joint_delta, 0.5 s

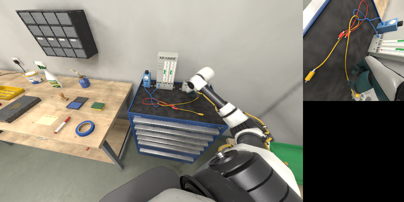R joints 11 61 102 45 -86 -34, 422 -570 92, -12 -61 -78, 80 41 -44, 11, tips 15 28 124, 15 66 125, 6 43 74, -10 40 66, -22 39 60. Torso joints 427. Base. Camera 66 -43 574, 64 -32 -70, -44 -90 0

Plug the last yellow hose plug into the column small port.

R506321543105344703499t501500500i499500499m500500500r500500500l500500500 B500500500
